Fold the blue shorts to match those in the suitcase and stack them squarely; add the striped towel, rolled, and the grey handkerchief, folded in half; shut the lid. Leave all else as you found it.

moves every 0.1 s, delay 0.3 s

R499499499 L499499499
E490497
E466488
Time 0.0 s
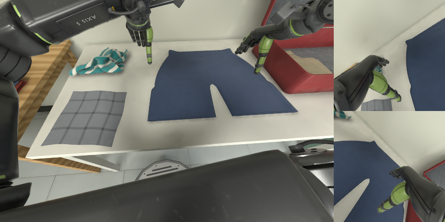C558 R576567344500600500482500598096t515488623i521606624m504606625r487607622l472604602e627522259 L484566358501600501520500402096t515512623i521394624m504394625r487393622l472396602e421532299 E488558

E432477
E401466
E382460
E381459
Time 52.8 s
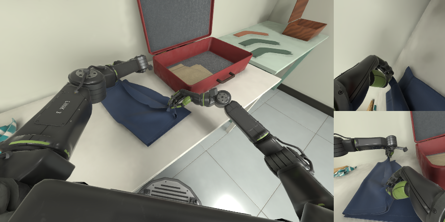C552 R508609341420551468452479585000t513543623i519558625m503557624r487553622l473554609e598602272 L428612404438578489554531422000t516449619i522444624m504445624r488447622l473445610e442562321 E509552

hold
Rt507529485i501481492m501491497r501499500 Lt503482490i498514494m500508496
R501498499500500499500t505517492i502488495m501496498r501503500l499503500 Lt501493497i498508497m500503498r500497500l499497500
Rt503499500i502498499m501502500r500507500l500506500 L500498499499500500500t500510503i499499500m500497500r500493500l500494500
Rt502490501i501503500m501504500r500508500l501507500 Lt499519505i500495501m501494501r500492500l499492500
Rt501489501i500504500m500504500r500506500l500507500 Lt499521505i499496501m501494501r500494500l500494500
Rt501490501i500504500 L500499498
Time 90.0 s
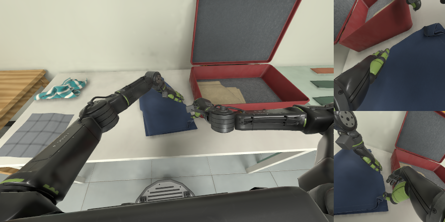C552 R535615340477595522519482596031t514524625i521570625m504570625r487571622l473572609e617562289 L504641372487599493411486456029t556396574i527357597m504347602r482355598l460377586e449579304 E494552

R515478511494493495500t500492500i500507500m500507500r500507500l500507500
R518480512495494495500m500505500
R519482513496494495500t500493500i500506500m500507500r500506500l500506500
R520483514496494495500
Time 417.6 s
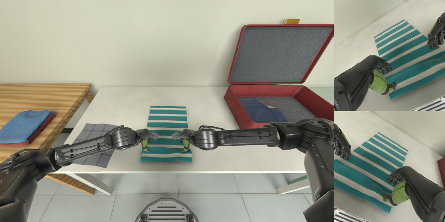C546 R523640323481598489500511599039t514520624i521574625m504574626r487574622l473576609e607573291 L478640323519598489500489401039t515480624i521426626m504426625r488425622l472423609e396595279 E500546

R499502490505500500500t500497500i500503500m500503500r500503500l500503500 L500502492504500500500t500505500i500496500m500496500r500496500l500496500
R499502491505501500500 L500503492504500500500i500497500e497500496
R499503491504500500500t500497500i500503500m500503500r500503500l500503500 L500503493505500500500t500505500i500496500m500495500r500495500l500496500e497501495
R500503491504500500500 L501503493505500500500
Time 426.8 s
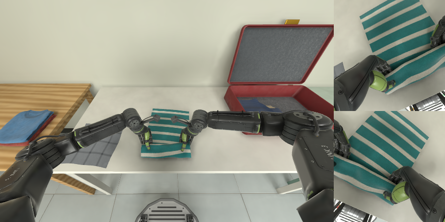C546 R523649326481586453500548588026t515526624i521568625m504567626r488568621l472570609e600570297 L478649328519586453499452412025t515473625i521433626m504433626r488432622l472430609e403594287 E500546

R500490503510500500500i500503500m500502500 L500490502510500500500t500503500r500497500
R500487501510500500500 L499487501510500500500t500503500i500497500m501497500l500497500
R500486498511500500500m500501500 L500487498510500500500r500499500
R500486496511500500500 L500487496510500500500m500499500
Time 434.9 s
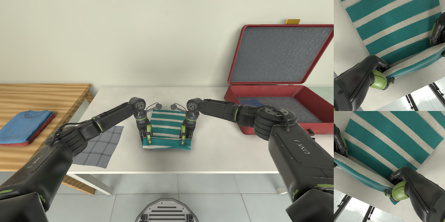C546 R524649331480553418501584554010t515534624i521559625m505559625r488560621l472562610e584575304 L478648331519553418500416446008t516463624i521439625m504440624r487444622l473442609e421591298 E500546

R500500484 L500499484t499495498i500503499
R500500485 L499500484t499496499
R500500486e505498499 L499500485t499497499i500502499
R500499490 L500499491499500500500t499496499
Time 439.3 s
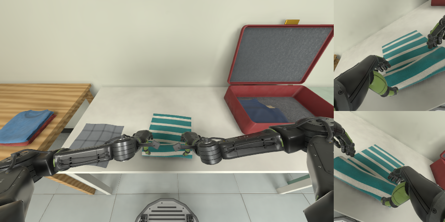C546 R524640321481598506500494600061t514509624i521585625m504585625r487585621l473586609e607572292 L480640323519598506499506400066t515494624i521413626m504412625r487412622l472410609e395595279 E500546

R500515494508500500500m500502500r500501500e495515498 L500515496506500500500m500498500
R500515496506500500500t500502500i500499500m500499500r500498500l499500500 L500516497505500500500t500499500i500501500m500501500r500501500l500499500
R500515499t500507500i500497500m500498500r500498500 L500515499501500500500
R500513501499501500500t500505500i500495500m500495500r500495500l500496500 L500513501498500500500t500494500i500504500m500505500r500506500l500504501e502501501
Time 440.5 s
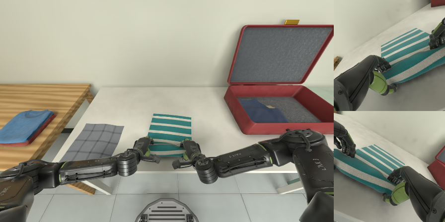C546 R524652320481596523500477597032t516528623i521573625m504578625r487578622l472578609e604584290 L480652324519596518499519402056t515487624i521416626m504416625r487416621l473415609e396601273 E500546

R501501501t499495502i500500501m500498501r500496500l500498500 L500500503t502470490i500518497m500511499r500506500l500505500
R500501501502500500500t499491502i500503501r500499500l500501500 L500500502502500500500t501485495i500512498m500510499r500508500l500508500
R500501501503500500500t499488502i500504501r500501500l500503500 L500500502503500501500t499498501i500507499r500509500l500509500
R501501501503500501500t499492502i500502501m500499501r501500500l500501500 L500500502503500500500t499502502i500506499m500504500r500507500l500507500
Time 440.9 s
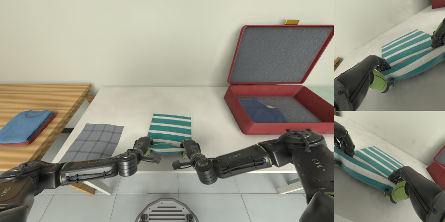C546 R524652321481595526500474596022t516533622i521568624m504572625r487572622l472571609e604585290 L480652325520596521500521402016t517458618i521430624m504424624r487421621l473420609e396602273 E500546

R501501501503500501500t499495501r501500500 L500500502503500500500t498506503i500504499r500504500l500502500
R500501502503501500500t500502500i500497500m500497500r500497500l500497500 L500501501503500500500t498515505i500497501m500502501
R500501502503501500500t501514497i500494498r499495500l500494500 L500501501503500500500t498509504i500499501m500498501r500503500l500502500
R501501502503500500500t502526493i500488497m500495498 L500500502503500500500t499498500i500502500m500499500
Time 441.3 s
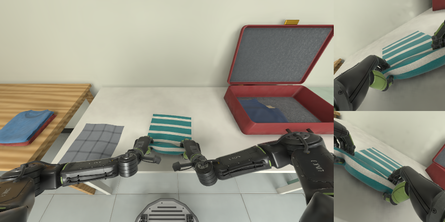C546 R524652322481593530500469595034t515522625i521571626m504571625r488571621l472574609e604586289 L480652327519595525500526403014t517460620i521432624m504429624r487430621l472429609e397602273 E500546

R501501502503500500500t503534487i500483495m500492498r500496500l501496500e498500502 L500500503503500500500t501485495i500509498m500503499r500503500l500503500
R501501502503500500500i500485496m500492498r500496500l501497500 L500500502503500500500t502477491i500513496m500507498
R501500501503500500500t502520490i499485495m500492498r500496500l500497500 L500499502503500500500t503474488i499516495m500508498
R501499501503500500500t502521490i499484495m500492498r500496500l500497500 L500498501502500500500t503476488i499516495m501507498r500502500l500501500
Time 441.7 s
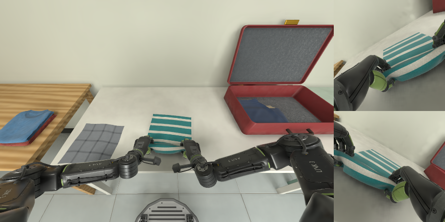C546 R524652323481592535501465594009t516541620i521564624m504566624r487566621l472568609e603587289 L480652328519594529499530405017t516464622i521433625m504430624r487433621l472431609e397603272 E500546

R501499501502500500500i499483495l500497500 L500498501502500500500t503477489m501507498l500502500
R501499501502500500500t502522490m500492498r500497500l500497500 L500498501i500517495r500502500
Rt502521490r500496500l500497500 Lt503477489m500507498r500503500l500502500
Rt502518492i499484495 Lt503477488i499519494m500508498l500502500
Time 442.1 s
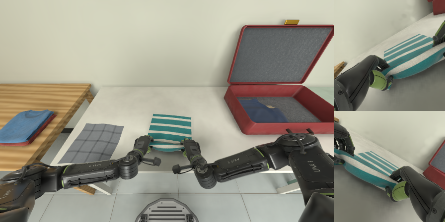C546 R524652324481590538500461592006t517542620i521564624m504563624r487563622l472564609e603587289 L480652328519593532499533406010t516458621i521434624m504433624r487434621l472432609e397603271 E500546

Rt501514495i499486496m500494498r500496500l500498500 Lr500503500
Rt500510497i499488497
Rt500507498i499490498m500496499 Lt503478490i499518495l500501500
Rt500504499i500492498l500499500 Lt502479490i500517495r500503500
R501500500499501500500t500503499i500493498m500497499r500497499 L500499500499500500500t502480491
R501498500493501499500t499501499i500494498r500498499l500501500 L500496500494500500500t502481491l500501500
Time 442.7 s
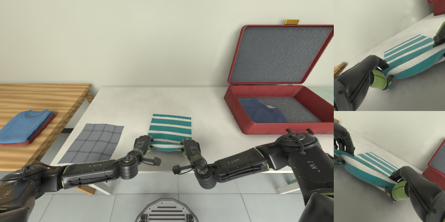C546 R524651325481590540500460591007t516540622i521563626m504562625r487560623l472560609e603587289 L480652329519592533499534406009t516458621i520434625m504433625r487436622l472436609e397604271 E500546

R501495500486500499500t499497501i500496499m500498500r500500499l500503500 L500493499488500500500i499516495m500507498
R502493501483500500500t499495502i500498500m500499500r501502499l500504500 L500492500486500500500t502481491e499486515
R502493501484500500500i500499500r501499500l501500500 L500493500486500500500t502480491i499516495r501502499
R501493500484500500500t499505499i500496499m501498499r500496500l500496500e503478507 L500493500485500500500
R501493500483500500500t500512497i500493498m501496499r500495500l500495500e501477508 L500493500485500500500t502478490i499517495m500507498r500502499
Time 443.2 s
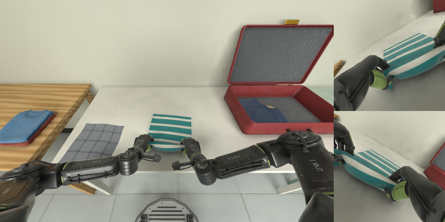C546 R524651324482594530501469595010t516537623i521562625m504562625r487560622l472561609e604584290 L480650329519595524499525403009t516458622i521434625m504434625r487437622l472437609e397602273 E500546

R501494502483500500500t500511497e500479507 L500493501485500500500t502477489l500501500
R500495502484500500500t500508497r500498500e499480507 L500495501486500500500t502476488i499518494m500508497r500502500
R501496502484500500500t500506498r500498500l500499500 L500495502486500500500
R501497501483500500500t500505499i499497500 L500496502485500501500t502477489i499517494
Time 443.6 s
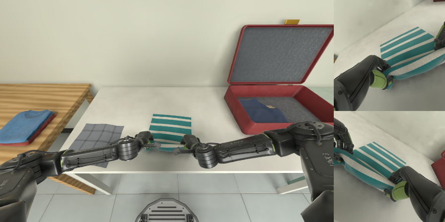C546 R525648324481598503501497600009t516536624i521560625m504560625r487557622l472558609e605573293 L480648328520598500500500400009t516459622i521435625m504435625r487438622l472437609e397595281 E500546

R501497502483500500500t500504499m500499500 L500497502484501501500t502478490i499516495m501506498
R501498503484500500500 L500498503485500500500l501501500
R500499504484500500500t499504499r500498499l500499500 L499499504485500500500t502479490i500515495r500502500
R500499506484500500500 L499499505484500500500
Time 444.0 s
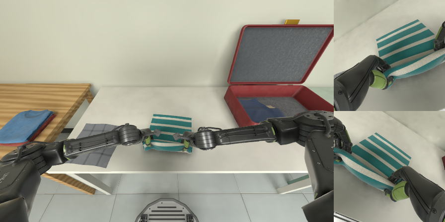C546 R525647324481596479501522598010t516534625i521560626m504559625r487555622l472557609e604566296 L480646328519596478500478402009t516459623i520435625m504436624r487439622l472438609e400591286 E500546

R500499508484500500500t499503499i500498499 L499498507484500500500t502480491
R500500509483500500500r500499500 L500499508484500500500i500513496
R501500510483500500500 L500500508484500501500t502481492
R501500510484500500500 L500501508484500501500m500505499
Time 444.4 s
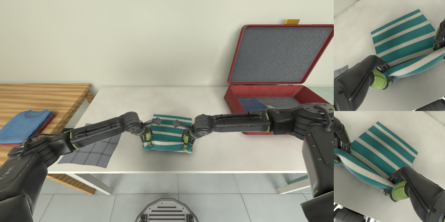C546 R525647326481588456501545589011t516533625i521560626m504559625r487554622l472556609e600564299 L480646329519588456499456410009t516460623i521436625m504436624r487440622l473439609e404590291 E500546

R500502511484500500500 L500501509484500500500
R500504512484500500500e475511511 L500502510484500500500t501481492
R500504512484500500500e473511510 L500504509484500500500t501482492
R500504509485500500500 L500503507485500500500t501482493i499511497
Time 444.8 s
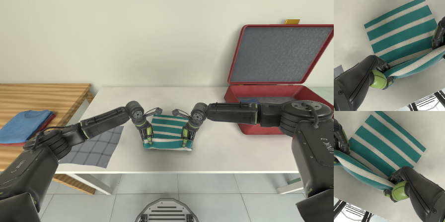C546 R525647330481574436501566575011t515533625i521560625m504559625r487554622l472556609e593566302 L480646332519574436500435424009t516461623i522436625m504436625r487440622l473439609e413589296 E500546

R500502501488500500500 L499501499488500500500t501483493m500504499
R500501492491500500500 L500500491491500500500t501484494
R500499487494500500500 L500500486493500501500t501484494i499510497r500501499l500501500
R501499485495500500500 L500500484495500501500t501485494m500503499
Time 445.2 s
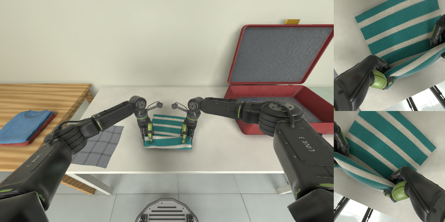C546 R525648333480557420501582558011t515533625i521559625m504559625r487554622l472556609e583571305 L480647335519557420499419442010t516461624i521437625m504437625r487440622l473439609e423589300 E500546

R501499485 L500500483t501486495i500509498r500501500
R500499485 L499500484e490501496
R500499485 L499499485t501487495
R500500486 L500499485i499508497r500502500
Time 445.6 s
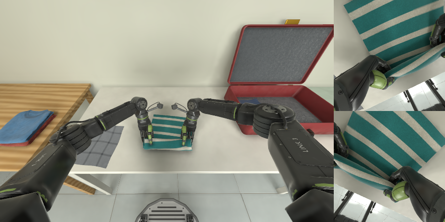C546 R525648328480549415501587550011t515533625i521559625m504559625r487554622l472556609e584573305 L480647329519549415500414450010t516462624i521437625m504437625r487440622l473439609e421591299 E500546

R500500491 L500500490t500488496i499507498
Lt500489496m500502499
hold
hold
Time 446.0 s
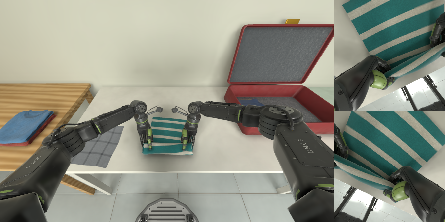C546 R525648323480549415501587550011t515533625i521559625m504559625r487554622l472556609e588572304 L480648323519550415500414449010t516462624i521437625m504437625r487441622l473440609e417591297 E500546

R500497499502500500500 L500497504502501499500
R500496499506500501500t500503499i500499500 L501496508505501499500
R501496500510500501500t500502499i500499500m500501500r500502500l500502500e510489498 L501497508509500500500t500492498i500506499m500502500r500499499l500499500
R501498501513500500500t500499500i500503500m500504501r500508500l500507500 L500499505512500500500t499501499i500502499m500501500r500496499l500496500
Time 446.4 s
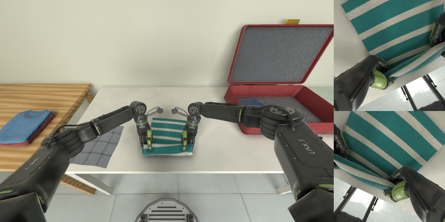C546 R525648323480549415501587550011t515533625i521559625m504559625r487554622l472556609e588572303 L480648323519550415500414450011t516463624i521437625m504436625r487442622l473440609e418591297 E500546

R500498503514500500500t500497500i500505500m500506501r500508500l500508500 L499499504514500500500t499507500i500500499m500500501r500494500l500494500
R499498504513500500500t500496500i500505500m500505500r500510500l499509500 L500499503513500500500t499509500i500497499m500498500r500493500l500493500
R500498504512500500500t500494500i500506500m500505500r500511500l500508500 L500498504512500500500t499509500i500497500m500497500l500495500
R500498503512500500500i500504500r500507500l501506500 L500498505512500499500t499509500i500495500m500495500r500495500l500495500
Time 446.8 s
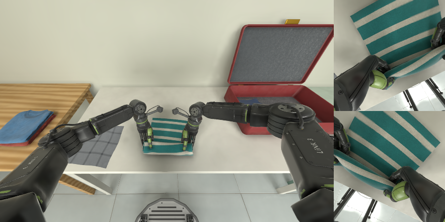C546 R525648324480562424500577563015t515532625i521562626m504561625r487558621l472560609e593567302 L480647327518562423499422437014t516465624i521436626m504436625r487439621l473437609e414590296 E500546

R500498503512500500500t500496500i500504500m500505500r500505500l501506500 L500498505511499499500t500505500
R500497503511500500500t500496500i500503500m500504500r500503500l500505500 L501497505511499500500t500503500i500496500m500496500r500496500l500495500
R500497503511500500500t500496500i500504500m500505500r500503500l500504500 L500497505511500500500
R500496503511500500500t500496500i500504500m500504500r500503500l500504500 L500496504511500500500t500502500i500497500m500496500r500496500l500496500
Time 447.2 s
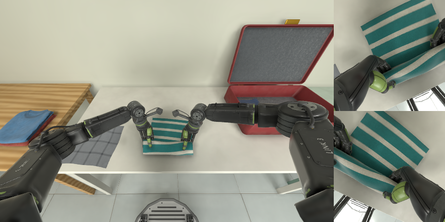C546 R525648326480575437500564577027t515526625i521568626m504567626r487569621l472570609e596565301 L480648330519575436499435424030t514477624i521431625m504432625r487431622l473430609e410590294 E500546

R500493502511500500500t500496500i500503500m500503500r500503500l500503500 L500493502511500500500
R500490501512500500500t500496500i500503500m500503500r500503500l500503500 L500489501511500500500t500503500i500497500m500497500r500497500l500497500
R500488499512500500500e506491497 L500487499512500499500
R500487498512500500500t500498500i500502500m500502500r500502500l500502500 L500487497513500499500t501503500i500497500m500498500r500497500l500498500
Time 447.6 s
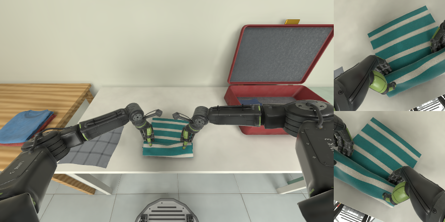C546 R525647329480585450500551586037t515521625i521573626m504573626r487573621l472576609e599563299 L480647333519584449499449414036t515479624i521428625m504427626r487427622l473425609e407589292 E500546

R499486497512501500500 L500487495512500500500e490495495
R500487496511501500500t500498500i500502500m500502500r500502500l500502500 L500488495511500500500t500502500i500498500m500498500r500498500l500498500
R500487495511500500500 L500488494511500500500
R500488494510500500500r500502500l500502500 L499488492510500500500t500502500i500498500m500498500r500498500l500498500
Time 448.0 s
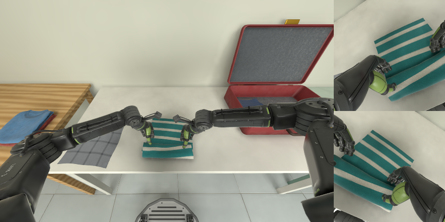C546 R525642330481592467500534594043t515518625i521576626m504576626r487576621l472578609e602560298 L480642333519592466499465406042t515482624i521424625m504425626r487424622l473422609e402588290 E500546

R500489493509500500500 L500489491509500500500i500499500
R500491494508500500500 L500491492508500500500
R500494496 L500494494505500500500
hold
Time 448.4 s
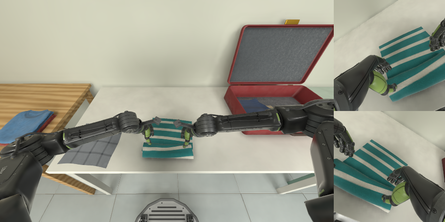C546 R525638328480596482501519598046t515516625i521577626m504578626r487578621l472580609e605560295 L480637331519596481499481402046t515484624i521422625m504422626r487422622l472420609e399587287 E500546

hold
hold
R500500495502500500500t500497500i500503500m500503500r500503500l500502500 L501500495502500500500t500503500i500497500m500497500r501497500l500497500
R501501491504500500500t500495500i500505500m500505500r500505500l500505500 L501500491504500500500t500506500i500494500m500494500r501495500l500494500
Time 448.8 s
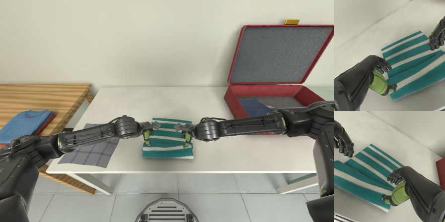C546 R525636327480597487501513599046t515516625i521577626m504578626r487579621l472581609e606560295 L480635330519597487499487401047t515484624i521422625m504422626r487421622l472420609e398587287 E500546

R501502490505500499500t500495500i500505500m500505500 L501501489504500500500t500505500
R500502491505500499500t500495500i500504500m500504500r500504500l501504500 L501502489504499500500t500505500i500496500m500496500r500496500l500496500
R500502491505500500500t500496500i500504500m500504500r500504500l501503500e501505499 L501503491505500500500t500504500i500497500m500497500r500496500
R501503492505500500500t500495500i500505500m500505500r500505500l500503499e501504499 L501503492505500500500t500505500i500495500m500495500r500495500l500497499
